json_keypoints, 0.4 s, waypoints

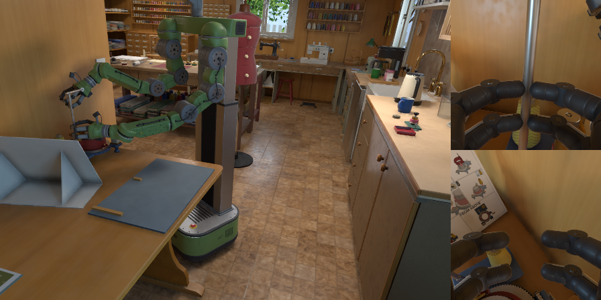R 681 -195 276, 82 0 -57, 1 -100 0, 27, tips 18 -22 131, 18 22 131, -18 22 131, -18 -22 131. L 694 -54 197, 67 -74 0, -74 -67 3, 3, tips 18 11 130, 18 -9 131, -18 -10 130, -18 9 130. Base. Camera 1079 1401 706, -62 -67 -40, -75 66 5
{"right": {"points": [582.2, -195.8, 344.9, 680.4, -171.5, 276.1, 680.7, -219.0, 276.0], "thumb": [18.3, -21.9, 130.6], "index": [18.4, 21.6, 130.6], "middle": [-18.4, 22.1, 130.7], "ring": [-18.4, -22.3, 130.9]}, "left": {"points": [613.7, 35.4, 196.6, 685.6, -61.4, 197.1, 702.9, -45.8, 196.4], "thumb": [17.9, 10.5, 130.0], "index": [18.4, -8.8, 130.5], "middle": [-18.4, -10.1, 130.3], "ring": [-18.4, 9.3, 129.9]}, "base": [0.0, 0.0, 0.000]}

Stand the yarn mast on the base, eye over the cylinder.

{"right": {"points": [582.3, -196.0, 345.0, 680.3, -171.5, 276.1, 680.7, -218.6, 276.0], "thumb": [18.3, -22.2, 130.6], "index": [18.4, 21.5, 130.5], "middle": [-18.4, 22.2, 130.6], "ring": [-18.4, -22.5, 130.5]}, "left": {"points": [614.6, 34.9, 190.1, 687.9, -60.6, 190.7, 702.7, -47.2, 190.0], "thumb": [17.9, 6.5, 127.9], "index": [19.4, 0.9, 125.1], "middle": [-18.4, 0.0, 125.2], "ring": [-17.4, -4.7, 119.0]}, "base": [0.1, 0.0, 0.000]}
